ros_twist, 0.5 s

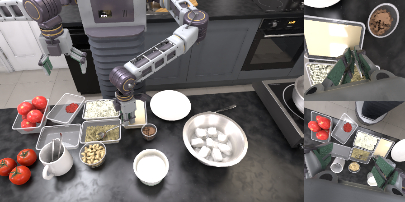R 564 -158 292, 0 0 -100, 0 100 0, 112. L 631 43 58, 0 0 -100, 93 38 0, 12. Camera 1179 84 761, -68 8 -73, 10 99 1

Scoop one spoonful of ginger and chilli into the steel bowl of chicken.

right_twist: {linear: {x: 0.000, y: 0.000, z: 0.000}, angular: {x: 0.00, y: 0.00, z: 0.00}}
right_gripper: {position: 0.112}
left_twist: {linear: {x: 0.001, y: -0.009, z: 0.016}, angular: {x: 0.20, y: -0.27, z: -0.15}}
left_gripper: {position: 0.000}
